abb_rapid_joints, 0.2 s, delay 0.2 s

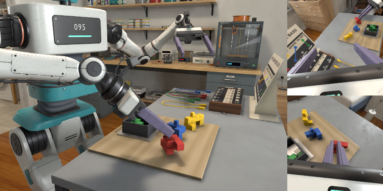R joints 80 44 -94 107 -118 35 23, 553 -34 79, 48 59 -65, 78 -63 1, 11. L joints -18 60 59 106 109 -89 139, 401 447 253, 63 -54 -56, -68 -73 -6, 128. Torso joints 316. Base. Camera 855 -522 336, -60 76 -27, 78 62 1
T_ROB_R: MoveAbsJ [79.6,44.1,-93.9,107.1,-118.0,34.5,22.6], vmax, fine, tool0;
T_ROB_R: g_MoveTo 10.8;
T_ROB_L: MoveAbsJ [-18.5,60.5,59.3,106.3,108.7,-89.4,139.0], vmax, fine, tool0;
T_ROB_L: g_MoveTo 128.0;
Set_torso [316.0];
Set_base [0.0,0.0,0.0];

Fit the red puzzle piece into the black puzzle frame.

T_ROB_R: MoveAbsJ [83.7,40.7,-88.7,120.7,-132.6,55.8,53.3], vmax, fine, tool0;
T_ROB_R: g_MoveTo 0.0;
Set_base [-0.2,0.0,0.0];
